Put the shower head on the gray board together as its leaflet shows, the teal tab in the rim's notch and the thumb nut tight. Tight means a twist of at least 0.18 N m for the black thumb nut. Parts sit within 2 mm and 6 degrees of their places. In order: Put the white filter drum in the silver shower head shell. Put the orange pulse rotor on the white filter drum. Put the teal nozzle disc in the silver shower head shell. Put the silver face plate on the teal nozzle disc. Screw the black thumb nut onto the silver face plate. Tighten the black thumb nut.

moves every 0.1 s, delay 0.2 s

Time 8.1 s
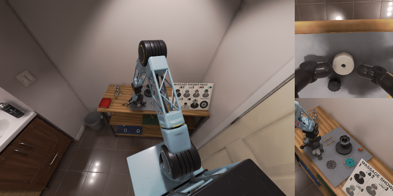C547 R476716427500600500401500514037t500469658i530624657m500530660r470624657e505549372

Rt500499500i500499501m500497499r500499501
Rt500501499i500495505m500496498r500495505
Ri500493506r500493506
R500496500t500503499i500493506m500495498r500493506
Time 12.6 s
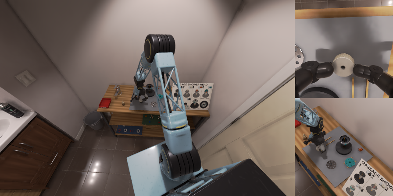C547 R482702433500600500401500515031t500470658i530604672m500525660r470604672e513542368

R505486510500500499500i500495502r500495502
R509476517
R511468523500500498500
R514463528
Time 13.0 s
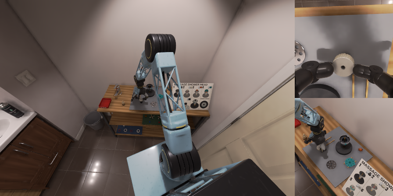C547 R483699435501600500401501515031t500471658i530597675m500525660r470597675e513542368

R516463531499500498500
R517468533499500498500
R517476534500500498500
R517487534500500498500
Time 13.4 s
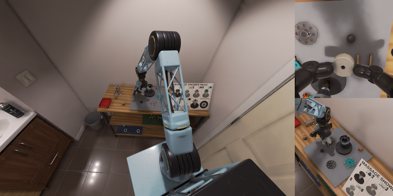C547 R489684447503600500401503515031t500471658i530595676m500525660r470595676e518539366

R517496533500500498500
R517501533500500498500
R517500533500500498500
R516500531500500498500
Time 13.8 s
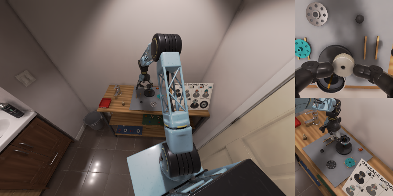C547 R496677461506600499401506514031t500471658i530595676m500525660r470595676e520543371

R514501528500500498500
R511501523501500498500
R509500517501500498500
R506499509
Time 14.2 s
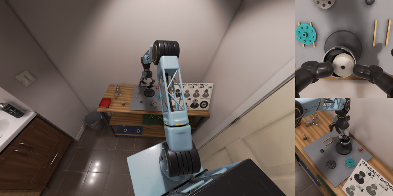C547 R503677474508600498401509514031t500471658i530595676m500525660r470595676e522552378

R502499504
hold
hold
R502503497
